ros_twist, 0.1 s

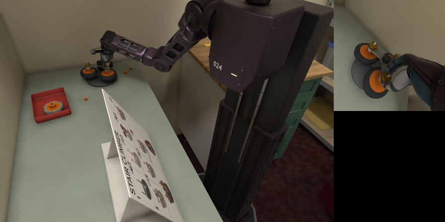R 198 -680 105, 0 0 -100, -22 -98 0, 23, tips 9 22 104, 20 57 105, 5 57 105, -8 34 48, -18 34 43. Base. Camera 629 372 746, -47 -60 -65, -80 61 2

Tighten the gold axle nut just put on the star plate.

twist: {linear: {x: -0.007, y: -0.002, z: -0.001}, angular: {x: 0.04, y: 0.01, z: 2.25}}
gripper: {position: 0.029}
thumb: {thumb_x: 0.000, thumb_y: 0.000, thumb_z: 0.000}
index: {index_x: 0.000, index_y: 0.000, index_z: 0.000}
middle: {middle_x: 0.000, middle_y: 0.000, middle_z: 0.000}
ring: {ring_x: 0.000, ring_y: 0.000, ring_z: 0.000}
little: {little_x: 0.000, little_y: 0.000, little_z: 0.000}
cmd_vel: {linear: {x: 0.000, y: 0.000}, angular: {z: 0.00}}
